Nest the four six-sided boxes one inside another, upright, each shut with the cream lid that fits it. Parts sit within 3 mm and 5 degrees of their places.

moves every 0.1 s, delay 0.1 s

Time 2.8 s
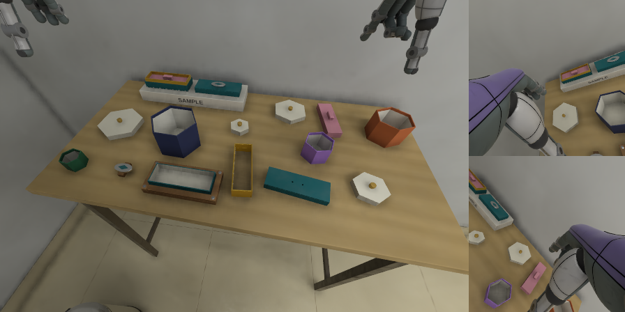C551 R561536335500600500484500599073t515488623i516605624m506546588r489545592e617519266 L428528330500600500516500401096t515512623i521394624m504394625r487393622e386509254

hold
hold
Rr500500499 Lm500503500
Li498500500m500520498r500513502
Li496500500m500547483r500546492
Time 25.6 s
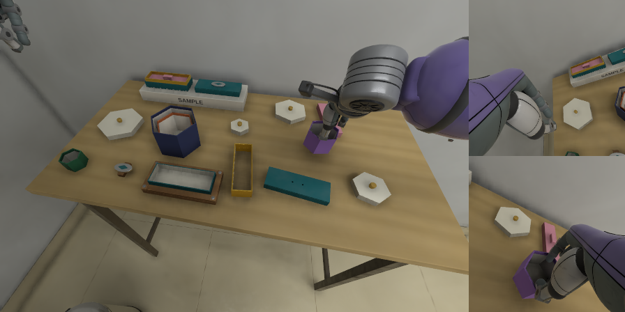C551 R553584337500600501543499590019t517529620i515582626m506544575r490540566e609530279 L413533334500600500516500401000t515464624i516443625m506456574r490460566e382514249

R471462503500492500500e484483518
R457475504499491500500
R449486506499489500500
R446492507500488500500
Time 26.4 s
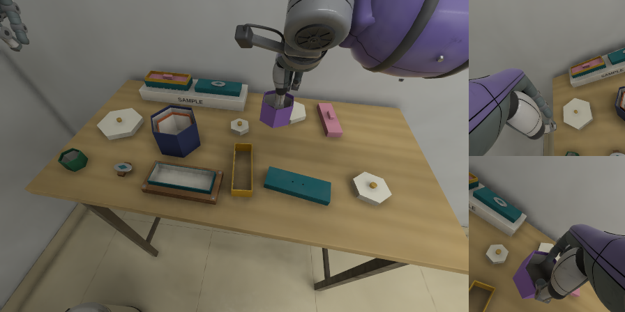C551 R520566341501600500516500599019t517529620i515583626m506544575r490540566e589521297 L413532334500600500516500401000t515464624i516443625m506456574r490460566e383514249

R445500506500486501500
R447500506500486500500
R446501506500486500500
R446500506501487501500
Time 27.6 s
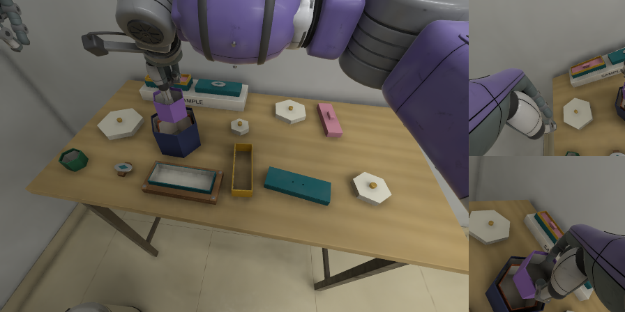C551 R460568347500600500469500595019t517529620i515583626m506544575r490540566e542522310 L413532334500600500516500401000t515464624i516443625m506456574r490460566e383514249

R500500500
Ri498536491
R500501500
R500507500
R501516501
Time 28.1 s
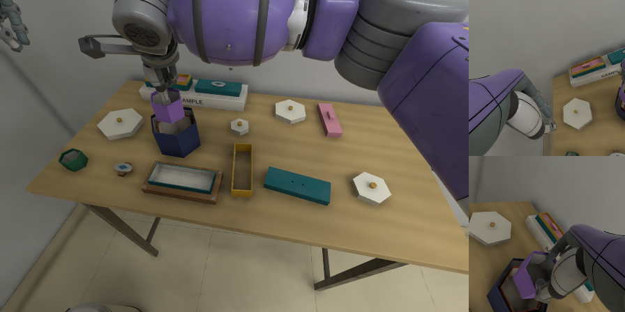C551 R459569347500600501469499595019t517529620i515583626m506544575r490540566e542522310 L413532334500600500516500401000t515464624i516443625m506456574r490460566e383514249

R501527501500499500500
R500536500
R500538500
R500535500i499535491
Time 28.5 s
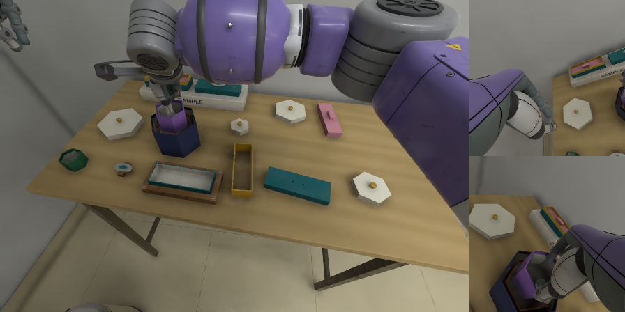C551 R459579348500600501468499595019t517529620i515583626m506544575r490540566e542528310 L413532334500600500516500401000t515464624i516443625m506456574r490460566e382514249

R500527500
R500519500
R500509500
R500503500
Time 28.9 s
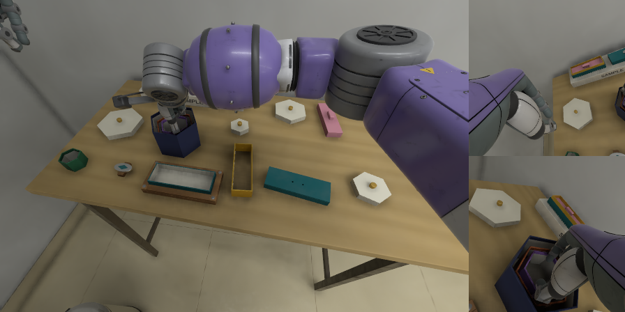C551 R459591348500600501468499595019t517529620i515582626m506544575r490540566e542534310 L413532334500600500516500401000t515464624i516443625m506456574r490460566e383514249

hold
hold
R499500501t498479504i499510499
R499500502t498484504i500500499
R499501502i500496500
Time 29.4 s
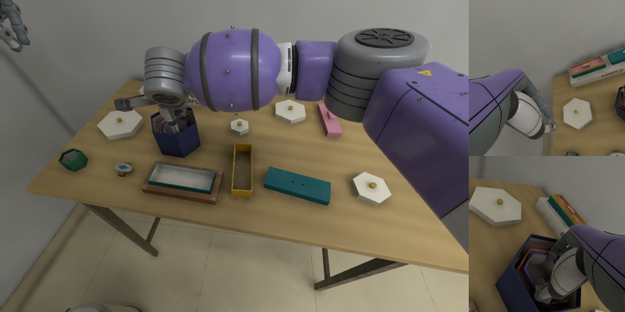C551 R459592348500600501468499595020t517528621i515582626m506544575r490540566e541534310 L413532334500600500516500401000t515464624i516443625m506456574r490460566e382514249

R499502501t499489502i500498500
Rt499493501
Rt499500500i500498500r500500499
Rt500510498i501489498m500500497r500500497
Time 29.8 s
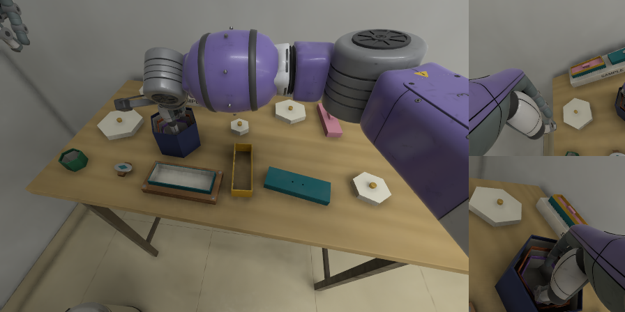C551 R459592348500600501468499595023t516521624i516572625m506544574r490540566e541535310 L413532334500600500516500401000t515464624i516443625m506456574r490460566e383514249

Rt500513498i501488498
Rt500496501i499506501m500500501r500500501
Rm500500502
hold
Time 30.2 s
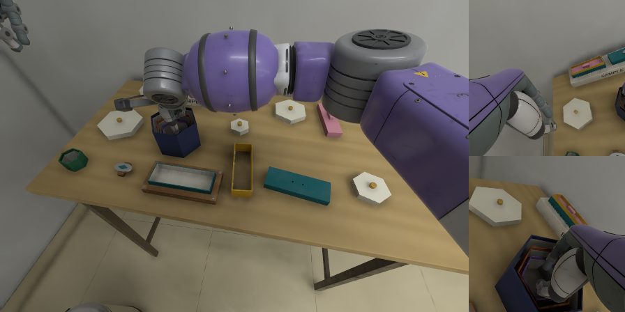C551 R459592348500600501468499595010t516529623i516565624m506544572r490540564e541535310 L413532334500600500516500401000t515464624i516443625m506456574r490460566e383514249

hold
Rt500496500
Rt499495500i499504500
hold
Rt499500501i499499500 L499501500
Rt500503500i500496500 L495507499
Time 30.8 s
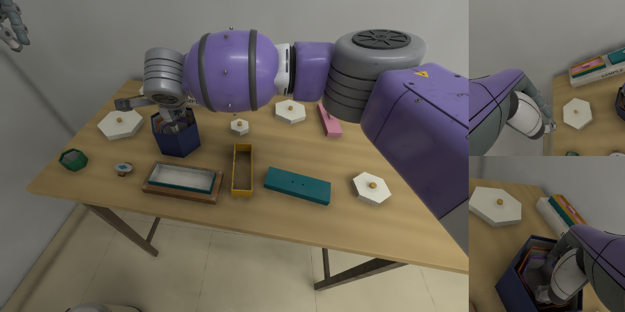C551 R459592348500600501468499595022t515521624i515573625m506544574r490540566e541535309 L413532334500600500516500401000t515464624i516443625m506456574r490460566e383514249

Rt500504500i500495500 L490516497
R500499500t501505499i501495499 L483526495
R500498500t501517496i502484496m500500498r500500498 L478534493500499500500
R500491500t500499500i500499500m500500501r499500500 L475540492
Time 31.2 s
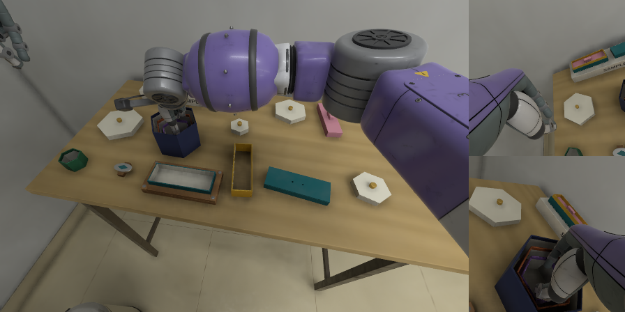C551 R459592348500600501468499595015t515525624i515567625m506544574r490540566e541535310 L408540332500600500517500401000t515464624i516443625m506456574r490460566e380517246

R500483500t500507499i501492499m500500499r500500499 L472545491
R502471500t499493502i499507502m500500501r500500501 L475547492500499500500
R505460501i499505501 L480550494
R520459505500501500500 L488552497500499500500e496511486
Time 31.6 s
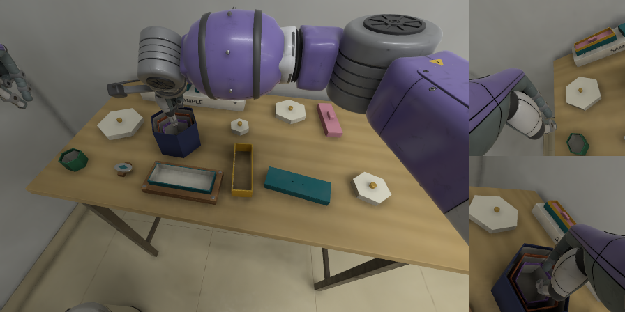C551 R459583348500600501468499595009t515529624i516563625m506543574r490540566e542531310 L398560329500600500518500402000t515464624i516443625m506456574r490460566e376524236

R535464509500502500500 L493552498
R544468512499503500500 L496549499
R546469513499503500500 L498544499500499500500
R547470513500503500500 L499535499
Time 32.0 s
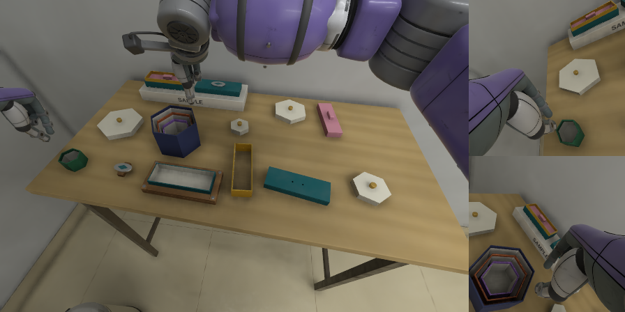C551 R474568352500600501471499596015t515526624i515567625m506544574r490540566e553523310 L394581328500600500519500402000t515464624i516443625m506456574r490460566e375529232

R547471512500503500500 L500524500
R548471513500504499500 L500513500
R547472513500504499500
R547471513500503500500
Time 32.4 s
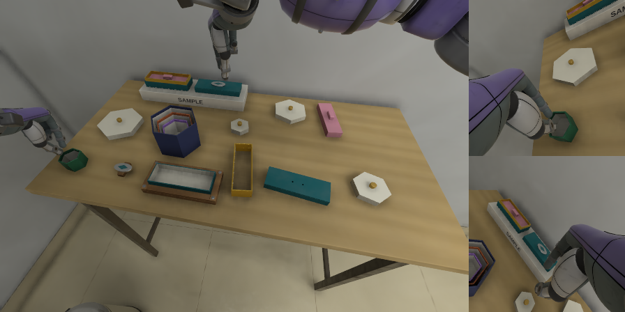C551 R494555358500600501476499597015t515526624i515567625m506544574r490540566e569517306 L394590328500600500519500402000t515464624i516443625m506456574r490460566e375532233

R548471513499503500500
R548471513499504500500
R548471513500504500500
R544473512
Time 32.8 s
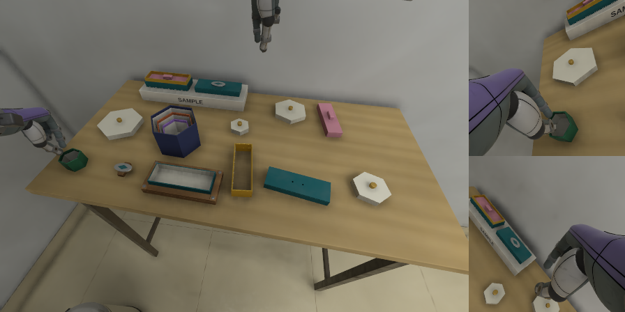C551 R514543363499600500481500598015t515526624i515567625m506544574r490540566e581514301 L394590328500600500519500402000t515464624i516443625m506456574r490460566e375533233

R541475511500502499500
R531481509500502499500
R522486506
R512493503
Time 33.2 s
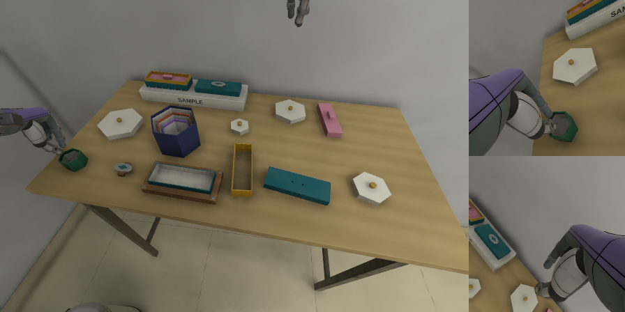C551 R530533367500600501483499599015t515526624i515567625m506544574r490540566e587511297 L394590328500600500519500402000t515464624i516443625m506456574r490460566e375532233

hold
hold
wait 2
L500509501
L501517502
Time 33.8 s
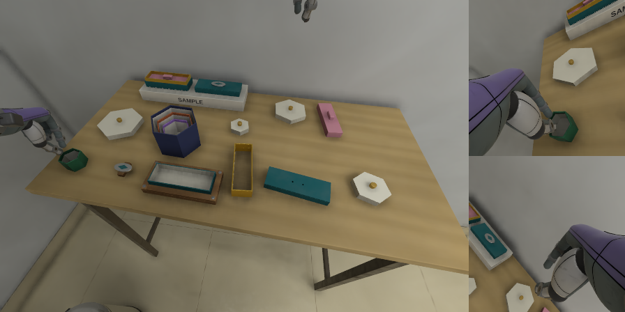C551 R532532368500600501483499599015t515526624i515567625m506544574r490540566e588511296 L394590328500600500519500402000t515464624i516443625m506456574r490460566e376532233

L500521501
L500516501
L500510500
hold
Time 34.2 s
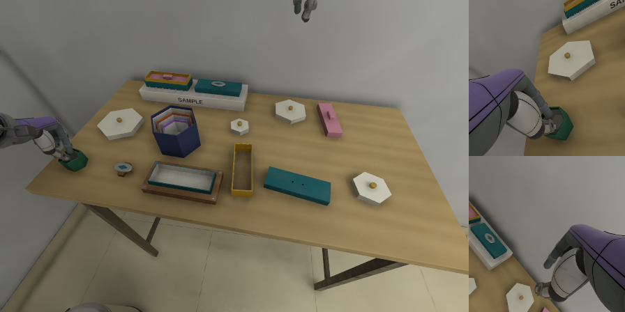C551 R532532368500600501483499599015t515526624i515567625m506544574r490540566e588511296 L394597328500600500519500402000t515464624i516443625m506456574r490460566e376535234

hold
L500500500t500504500i499496500
Lt500509500i498490500
Lt500514500i499485500
Lt500514500i499485500
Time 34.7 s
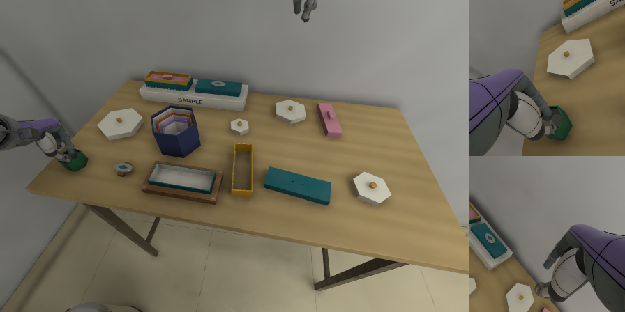C551 R532532368500600501483499599015t515526624i515567625m506544574r490540566e588511296 L394598328500600500519500402004t515467624i516440625m506456574r490460566e376535234

Lt499517501i499483501
Lt499520502i499481502
Lt499522502i499479502
Lt498525502i498476503
Lt498528502i498473503
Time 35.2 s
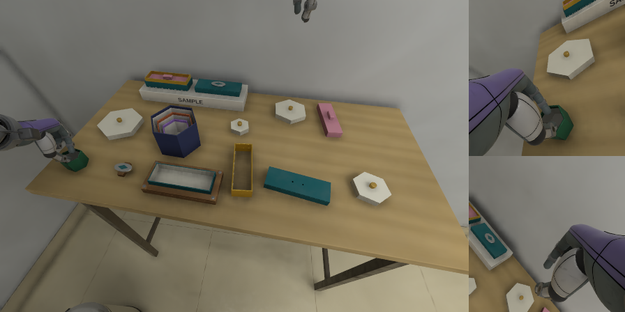C551 R532532368500600501483499599015t515526624i515567625m506544574r490540566e588511296 L394598328500600500519500402005t516467622i517439622m506456574r490460566e376535234

Lt498530502i497471502
Lt498533502i497468502
Lt498536502i497466501
Lt498537502i497463501
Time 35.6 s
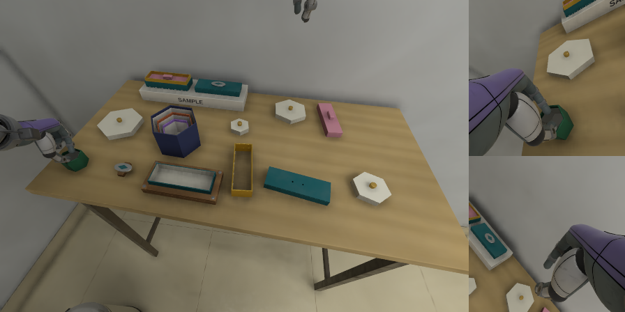C551 R532532368500600501483499599015t515526624i515567625m506544574r490540566e588511296 L394598328500600500519500402005t516468621i517438623m506456574r490460566e376535234

Lt499539502i497460501
Lt498541501i496458500
Lt498544500i497456499
Li497456498
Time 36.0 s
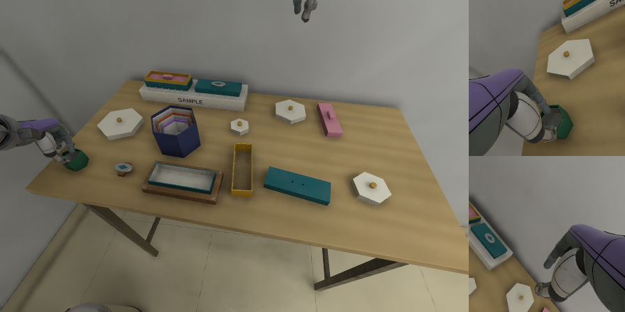C551 R532532368500600501483499599015t515526624i515567625m506544574r490540566e588511296 L394598328500600500519500402005t516467622i516438623m506456574r490460566e376535234

Lt499545500
L500499500t499538501i497469501
L500496500t499522503i498483503
L500493500t499518502i499486502
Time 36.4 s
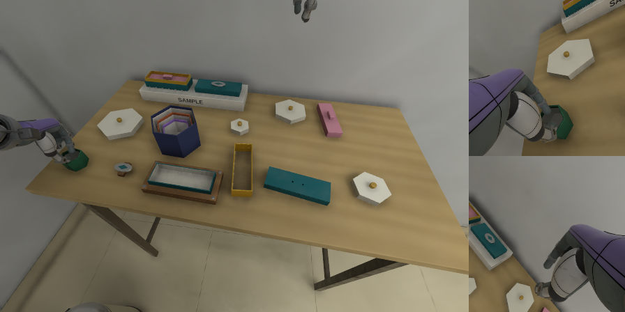C551 R532532368500600501483499599015t515526624i515567625m506544574r490540566e588511296 L394598328500600500519500402005t516467622i516438623m506456574r490460566e376535234

L500490500t499514502i499487502
L500486500t499511502i499491502
L500482500t499505501i499494501m500500497r500500498e499492498
L501476500t499506502i499493502r500500497e499491498
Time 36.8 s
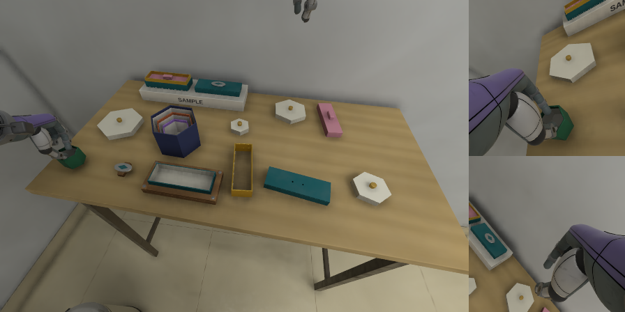C551 R532532368500600501483499599015t515526624i515567625m506544574r490540566e588511296 L394594328500600500519500402005t516468622i517439623m506456574r490460566e376534233

L501472501t499508502i499492502m500500497e499491498
L504467501500499500500t499509502i499491502m500500497r500500497
L508464503t499511502i499490502r500499498
L522468507500499500500i499489502m500500499r500499499
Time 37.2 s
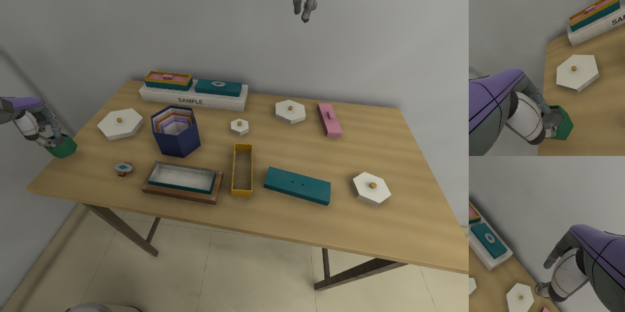C551 R532532368500600501483499599015t515526624i515567625m506544574r490540566e588511296 L395582329500600500520500402005t516467622i516439623m506456571r490460562e376530233

L537474512500498500500t499512502m500500501r500500501
L547483515500497500500r500500502
L550491515500497500500i499488502m500500502e514493537
L551496516500497500500r500500502
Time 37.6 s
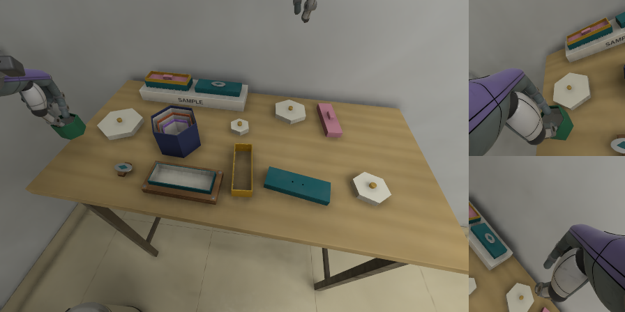C551 R532532368500600501483499599015t515526624i515567625m506544574r490540566e588511296 L408571333500600500523500403005t516467622i517439623m506456570r490459562e378528242

L550498515500497500500m500500502
L550500515500497500500
L551501516500497500500t499513502
L550501516500497500500m500500501e529498538
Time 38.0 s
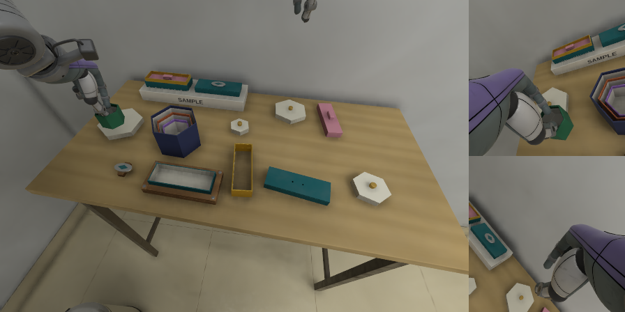C551 R532532368500600501483499599015t515526624i515567625m506544574r490540566e588511296 L430570339500600500527500404005t516467622i517439623m506456572r490459564e386527259

L549501515500497500500r500500501e531496535
R500500500 L545502513e532498532
L538504511500499500500e528500525
L527507508500499499500
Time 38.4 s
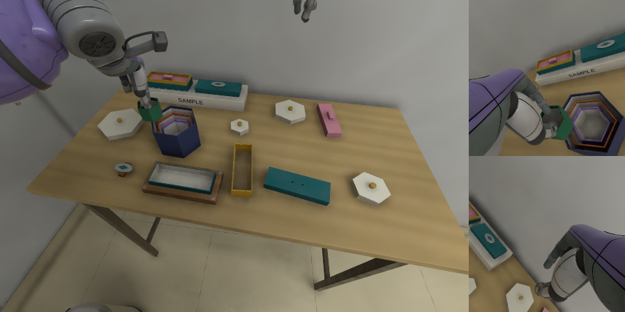C551 R532532368500600501483499599015t515526624i515567625m506544574r490540566e588511296 L450570346500600500531500405005t516467622i517439623m506456573r490459565e399526274

L517506505
L508505502
L502501501
hold
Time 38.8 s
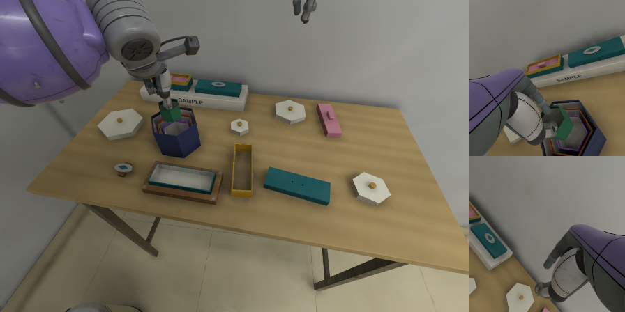C551 R532533368500600501483499599015t515526624i515567625m506544574r490540566e588511296 L459573348500600500532500405005t516467622i517439623m506456573r490459565e405527279

L500500500
L500501500
L500508500
L500516500
L500527500
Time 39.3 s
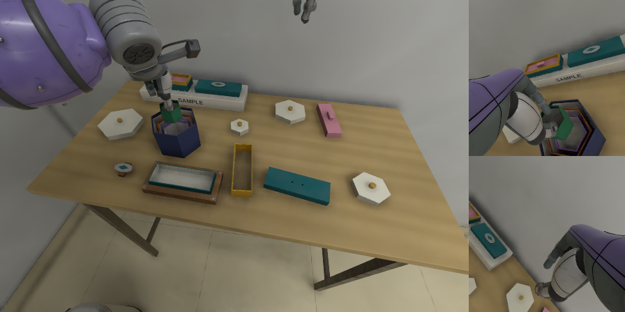C551 R532533368500600501483499599015t515526624i515567625m506544574r490540566e588511296 L459575348500600500532500405005t516467622i517439623m506456573r490459565e405528279

L500534500
L500537500e501515500
L500535500
L500526500
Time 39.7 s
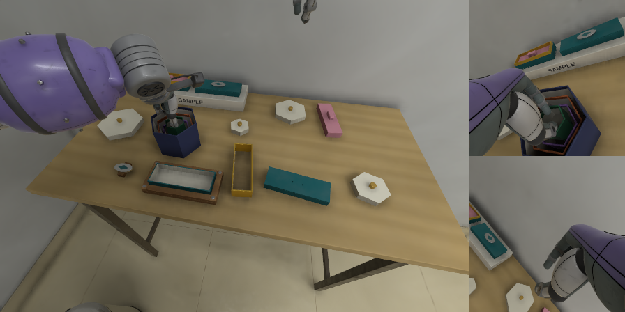C551 R532533368500600501483499599015t515526624i515567625m506544574r490540566e588511296 L459589348500600500532500405005t516467622i517439623m506456573r490459565e406534279

L500518499
L500509500
hold
L500500500
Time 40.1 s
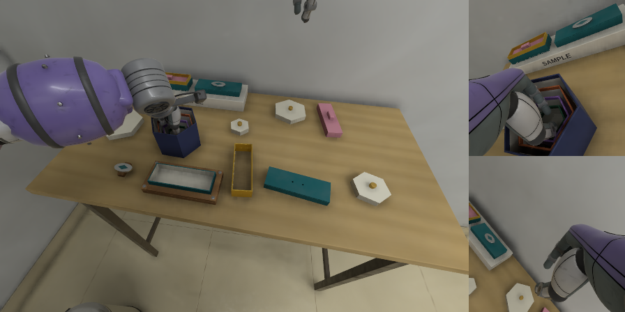C551 R532532368500600501483499599015t515526624i515567625m506544574r490540566e588511296 L459596348500600500532500405005t516467622i517439623m506456573r490459565e406538279

hold
Lt499509502i499500502
Lt499499500i500509499m500500499r500500499
L500501500t500488497i502518495m500500497r500500497
Lt502476491i504524489
Lt502481493i503515493m500500497r500500497
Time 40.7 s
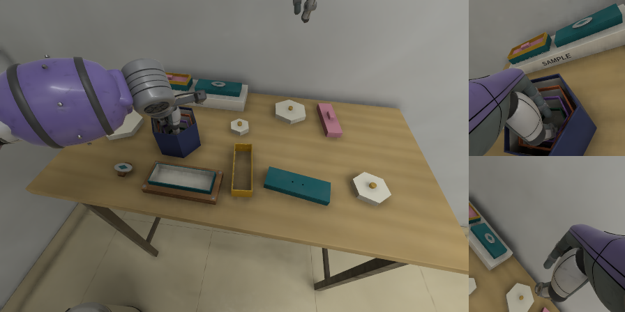C551 R532532368500600501483499599015t515526624i515567625m506544574r490540566e588511296 L459596348500600500532500405000t516466622i517448622m506456572r490459564e406538279

Lt499508503i497484505m500500502r500501503
hold
Li498486504r500500504
Lm500500502
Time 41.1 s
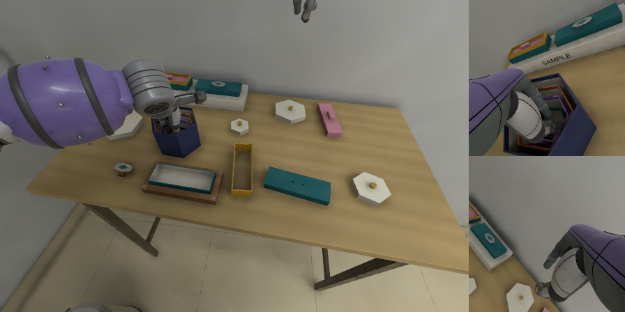C551 R532532368500600501483499599015t515526624i515567625m506544574r490540566e588511296 L459596348500600500532500405002t515466623i516442624m506456572r490460565e406538279

Lt500503501
Lt500504501i499496501
Lm500500501
L500500500t500500501i500499501
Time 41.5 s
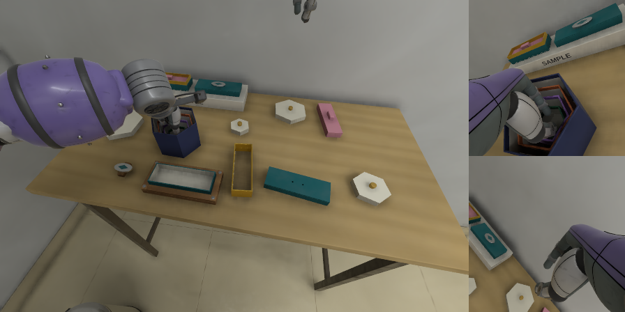C551 R532532368500600501483499599015t515526624i515567625m506544574r490540566e588511296 L459596348500600500532500405004t515467624i516439625m506456574r490460566e406538279

Lt500498501i500502501
Lt500497501i500503501
Lt501494498i501506498
Lt502482494i503518493m500500497r500500497
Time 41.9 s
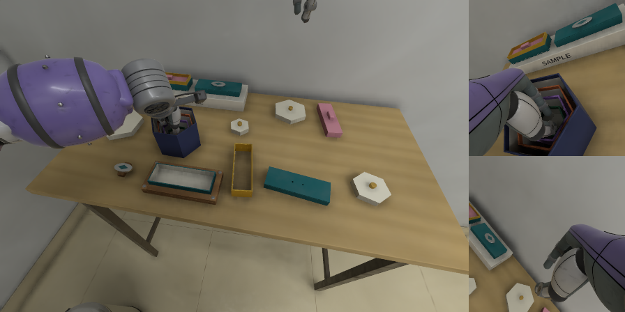C551 R532532368500600501483499599015t515526624i515567625m506544574r490540566e588511296 L459596348500600500532500405002t515466625i516440626m507456574r490460566e406538279

Lt499500500i500501500m499500500r500501500
Lt499504502i499496502m500500501r500500501
Li499495502
L500499500
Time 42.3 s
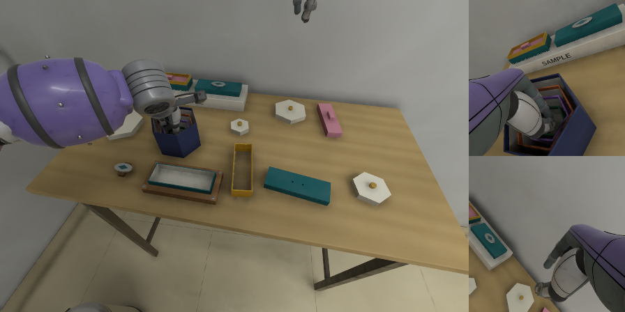C551 R532532368500600501483499599015t515526624i515567625m506544574r490540566e588511296 L459596348500600500532500405000t515462624i516445625m506456574r490460566e406538279

hold
L500497500
L500493500
L500488500
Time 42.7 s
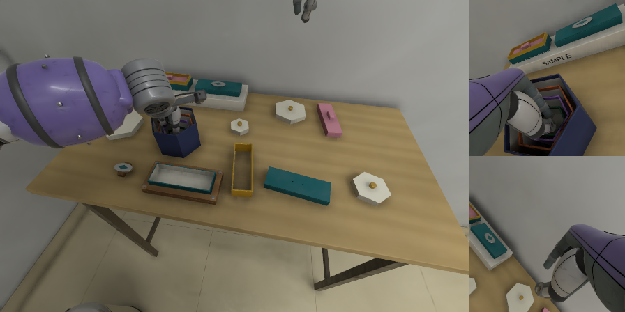C551 R532532368500600501483499599015t515526624i515567625m506544574r490540566e588511296 L459595348500600500532500405000t515464624i516443626m507456575r490460567e406538279

L500480500
L500473500
L500470500
L500471500e498483500
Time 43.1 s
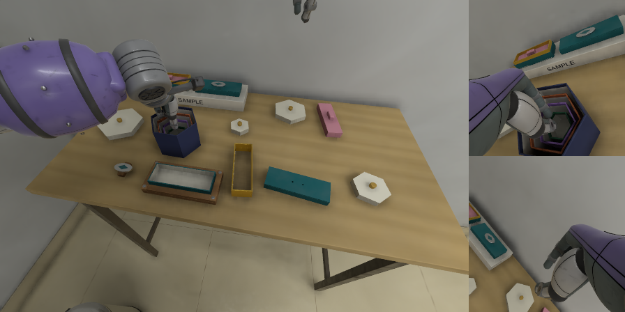C551 R532532368500600501483499599015t515526624i515567625m506544574r490540566e588511296 L459587348501600500532500405000t515464624i516443626m507456575r490460567e406535279

L500476500
L500483500
L500491500
hold
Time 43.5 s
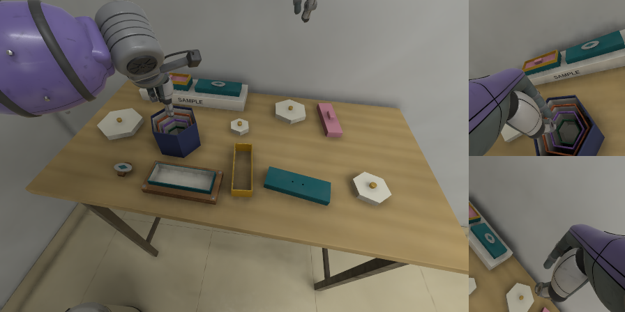C551 R532532368500600501483499599015t515526624i515567625m506544574r490540566e588511296 L459577348500600500532500405000t515464624i516443626m507456575r490460567e405529279

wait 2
Lt500502501i500497501m500500501
Lt500513502i500484503m499499512
Lt500530502i502470502m498489533
Lt500541499i506462499m499459546
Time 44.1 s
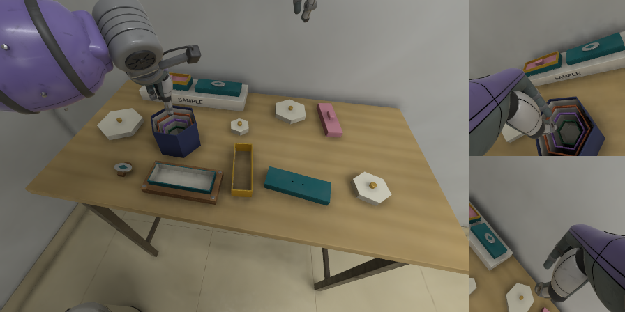C551 R532532368500600501483499599015t515526624i515567625m506544574r490540566e588511296 L459576348500600500532500405005t515467625i516438627m506457578r490460567e405529279

Lt500535497i507469497m501445536
Lt500522496i506481496m502451516
Lm501473502
Lm500489500
